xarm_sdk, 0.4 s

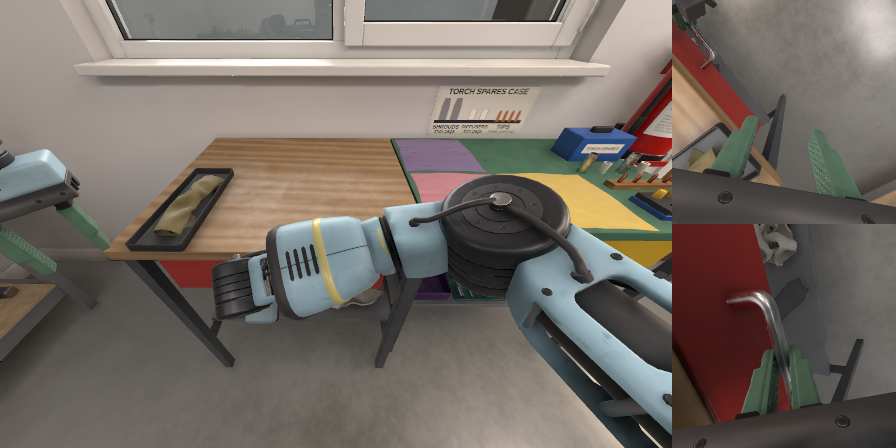R 534 128 693, 53 0 -85, -85 1 -53, 12. L 455 355 909, 0 -8 -100, -64 76 -6, 50. Base. Head 0 42. Camera 247 0 1147, 74 0 -67, 0 -100 0
right.set_servo_cartesian([533.6, 128.1, 693.4, -148.2, 0.0, -90.4])
right.set_gripper_position(92)
left.set_servo_cartesian([455.4, 355.2, 909.3, -176.5, -3.1, -140.2])
left.set_gripper_position(384)
base.move(0.0, 0.0, 0.0)
head.move(-0.1, 42.0)

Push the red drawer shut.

right.set_servo_cartesian([541.2, 127.1, 693.3, -146.9, 0.1, -90.8])
right.set_gripper_position(47)
left.set_servo_cartesian([455.5, 355.0, 909.3, -176.6, -3.1, -140.2])
base.move(-0.1, -0.3, 0.0)
